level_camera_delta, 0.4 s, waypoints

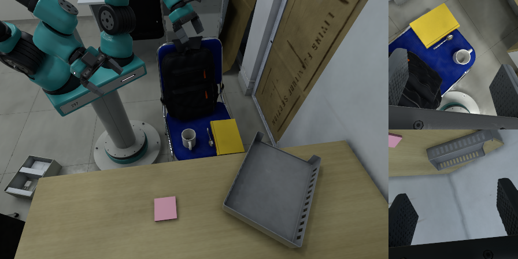R -272 457 522, 73 64 -26, 45 -16 88, 91. L -4 460 813, 50 76 -42, -59 -6 -80, 94. Camera 1509, 1 81 58, 100 -1 0

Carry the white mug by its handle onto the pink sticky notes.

R523540503472461518495
